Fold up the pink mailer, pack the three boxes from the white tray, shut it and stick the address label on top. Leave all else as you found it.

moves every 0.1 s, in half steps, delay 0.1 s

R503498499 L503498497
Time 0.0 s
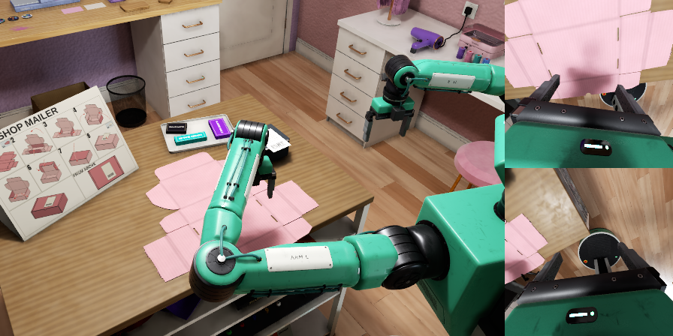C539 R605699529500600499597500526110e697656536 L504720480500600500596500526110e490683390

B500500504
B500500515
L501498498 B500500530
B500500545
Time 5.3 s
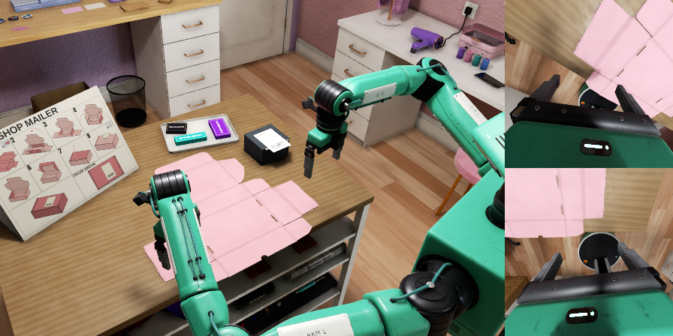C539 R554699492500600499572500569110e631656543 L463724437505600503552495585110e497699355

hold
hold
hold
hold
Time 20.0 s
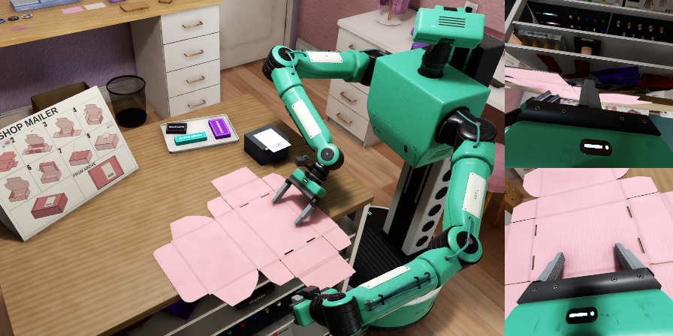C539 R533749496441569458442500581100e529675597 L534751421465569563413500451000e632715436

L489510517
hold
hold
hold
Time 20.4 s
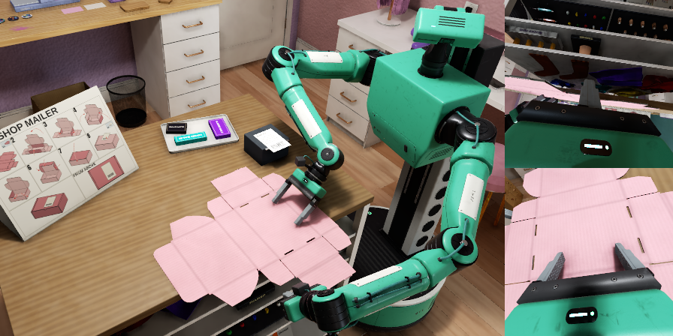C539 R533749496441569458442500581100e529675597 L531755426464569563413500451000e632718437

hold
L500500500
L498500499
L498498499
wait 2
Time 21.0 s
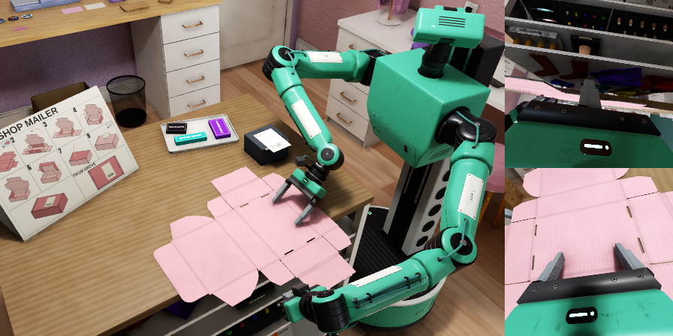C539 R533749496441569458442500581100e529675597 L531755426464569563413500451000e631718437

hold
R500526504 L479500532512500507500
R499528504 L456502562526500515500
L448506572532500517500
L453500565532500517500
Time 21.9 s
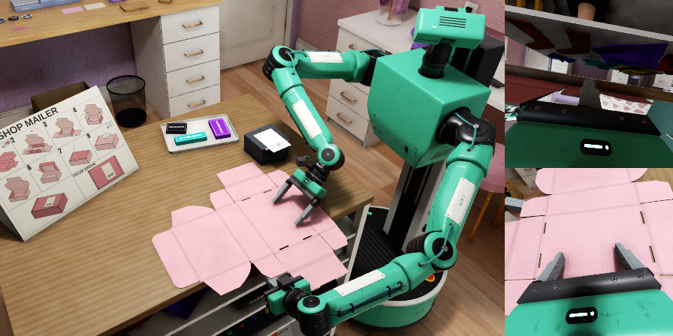C539 R533749496441569458442500581100e528675597 L518754442455540580413501451000e623728445

L486442514
L512446520498498499500e534490473
L532454523496512499500
L540460529496526499500
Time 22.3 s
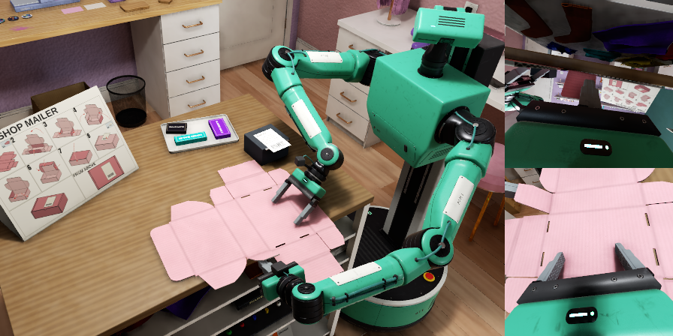C539 R532749496441568458442500582100e529675597 L515744446454537580413500450000e623725444

R500528504 L538468539496534499500
L539474543494536498500
L535482542491536496500
L530490540484536496500
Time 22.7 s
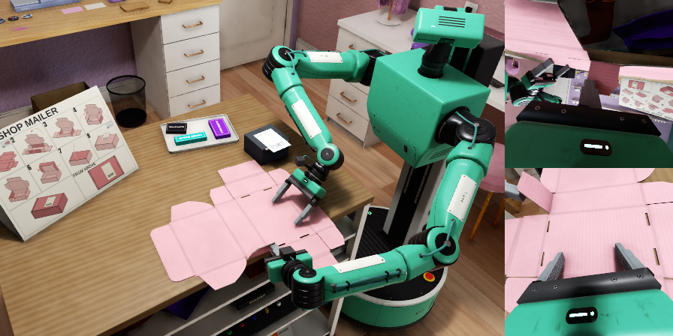C539 R533749496441568458442500581100e528675597 L523737453473541587405500470000e623722442

L525498536478534496500
L518504531473530498500
L513510527470526499500
L509514525468522500500
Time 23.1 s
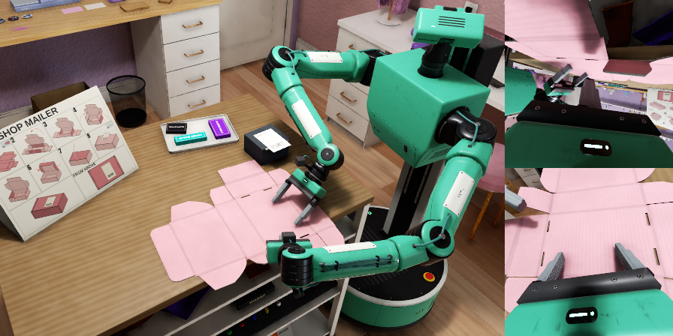C539 R533749496441568458442500581100e529676597 L529736461495554584400500494000e619717444

L506516524466518499500e493478502
L505518521463514501500e497476497
L503518519463512502500
L504518517462510504500
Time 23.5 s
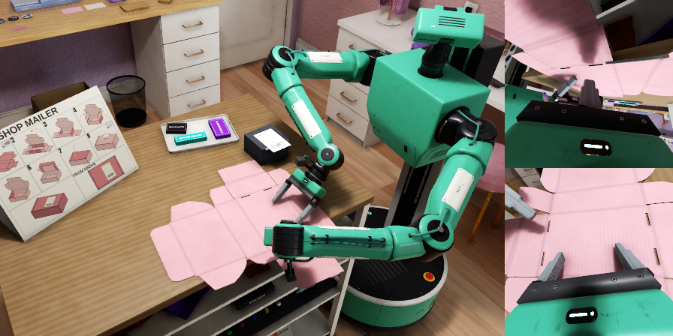C539 R533749496441568458442500581100e529676597 L530740465506574567400500508000e618713444

L502518512464508505500
L504518506464506505500
L506516500465504506500
L507514498470504505500
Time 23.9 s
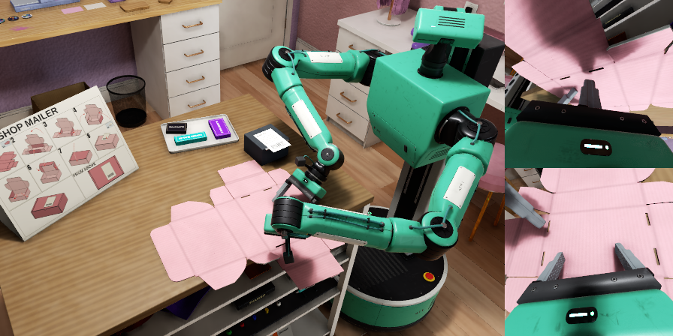C539 R533749496441568458442500581100e529676597 L531744468507589544401500515000e619710442

L504508500481502503500
hold
hold
hold
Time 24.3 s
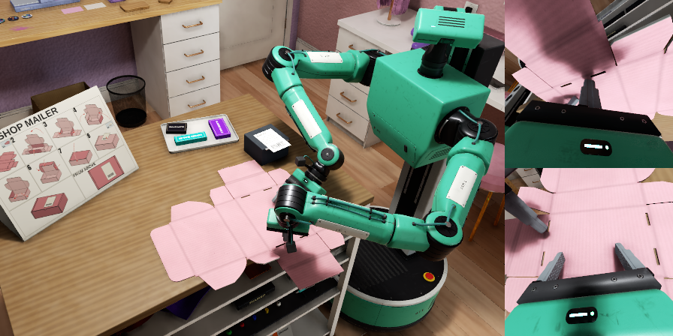C539 R533749496441568458442500581100e529676597 L532745468505595530401500516000e621709441

hold
hold
hold
L497502501
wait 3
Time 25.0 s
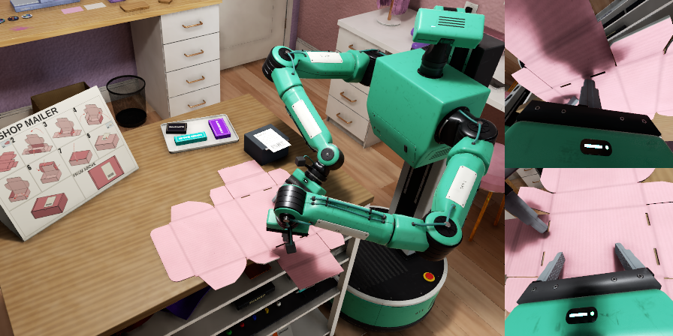C539 R533749496441568458442500581100e529676597 L532746467505595531401500516000e621709441

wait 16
R500522504 L511470478502496501500
R500516504 L521446452506492500500
R506514496504494495500 L530446430514482501500
R509514488504490495500 L531466422520474504500e547490473
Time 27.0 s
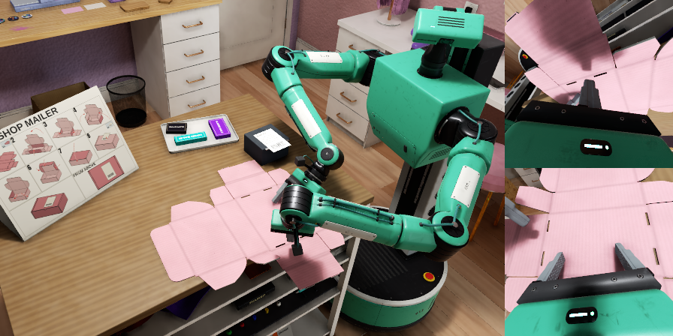C539 R533749496441569458442500581100e529675597 L535739461503594534401499512000e623707439

R510514487503488497500 L531480416522470504500
R512514485501488496500 L530488413523470502500
R511514487501488496500 L525498413523468502500
R511514487503490497500 L517506414522468504500
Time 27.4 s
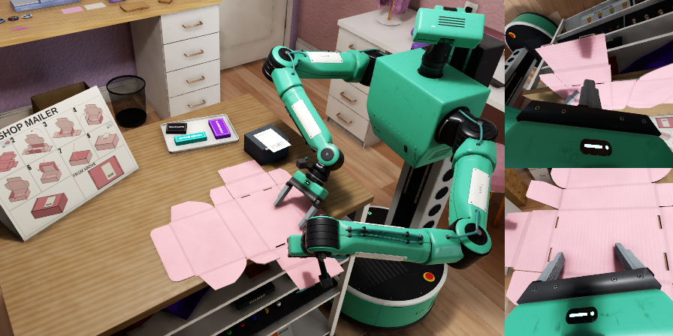C539 R535749492446570453435500576100e529675596 L542735442492587549401497489000e634706434

R507514492 L500522418524468505500
R503512499 L482538426525470503500
R499498504 L461556446523470502500
R497484507 L449566471520470504500
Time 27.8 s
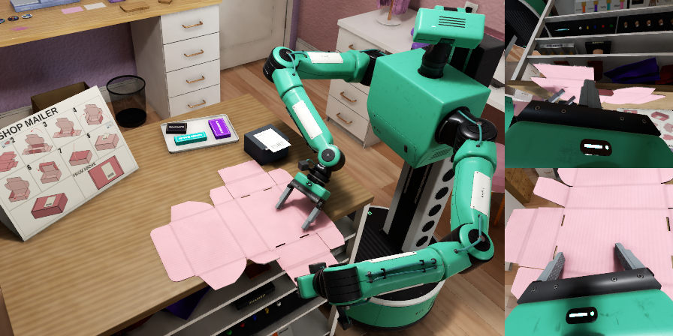C539 R537749491447570452432500574100e529676595 L540740425476576560406498466000e637710433

R492480527501514498500 L452570507516478504500
R491486546500528500500 L463562533510486502500
R494514536500524500500 L479538531
R498536516
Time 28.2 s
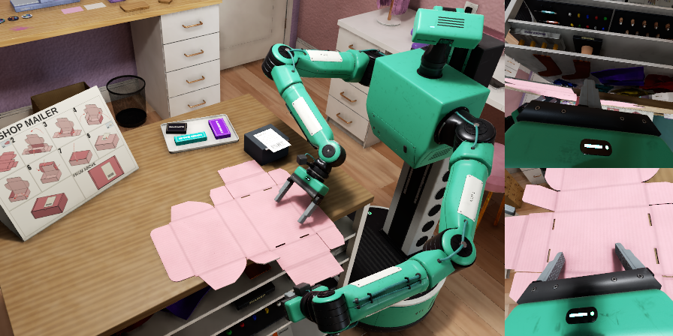C539 R535747496443571459442500581100e529673597 L531755426467569564412501453000e631718437

R499532504
hold
hold
hold
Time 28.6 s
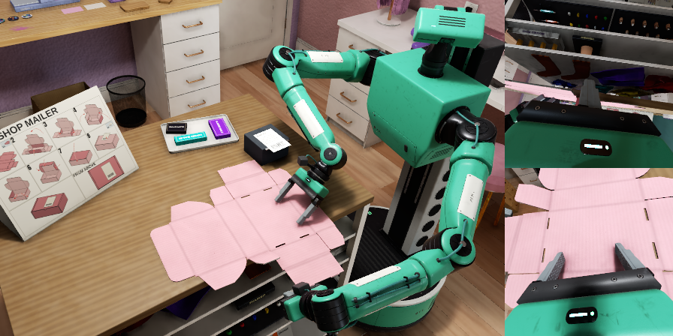C539 R535749497441569459444500583100e529675596 L531755426466569564412500453000e631719438

R499496502
R495472507504500495476
R459460523507500488500
R429466545513502477460
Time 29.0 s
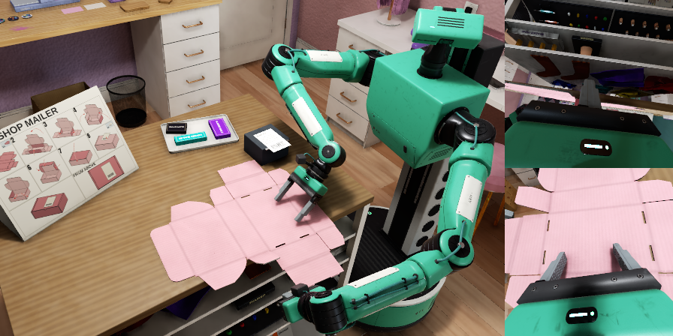C539 R533746497442572461444500583081e529673597 L530756426466569564412501453000e631719438

R409478557517504474500
R408484554517502472474
R409488552517502472500 L501500503
R408492554517504474476
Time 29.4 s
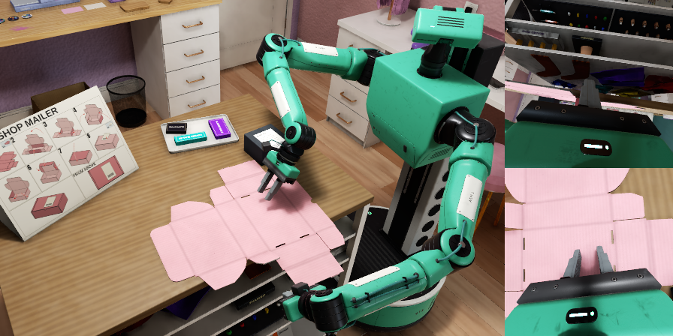C539 R514742508457586471445500584029e524671612 L531755426466569564412501453000e631719438

R409494557517504474500
R408496558517504474492
R407500556513502479500
R409506552510502487500
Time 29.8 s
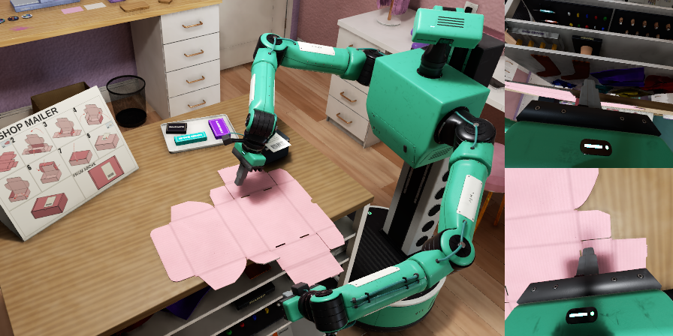C539 R494741520474595483448500585000e521674620 L531755426466569564412501453000e631719438

R417524542505500493500
R431544529
R460548514500500500500
R488540504
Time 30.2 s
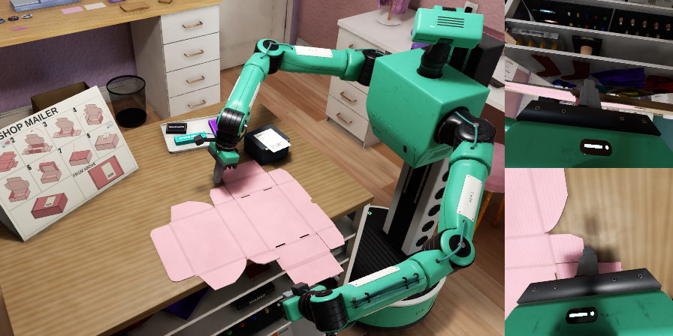C539 R477748527479597486448501585000e520681623 L531755426466569564412501453000e631719438

R505522493
R510506487 L505498504
R510506474 L512500509e513496494
R509506461e509506454 L522500515e532502489
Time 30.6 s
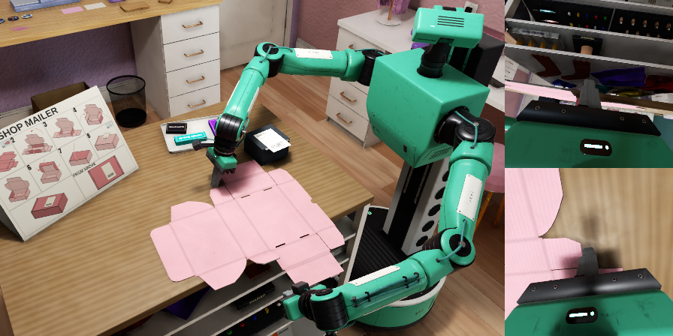C539 R477751527478597487448500586000e519683621 L531755427466570564412500453000e631719438

R506506453 L526498515500498500500
R505506450 L528500517
R503506454 L527500519
R503506458 L525498518
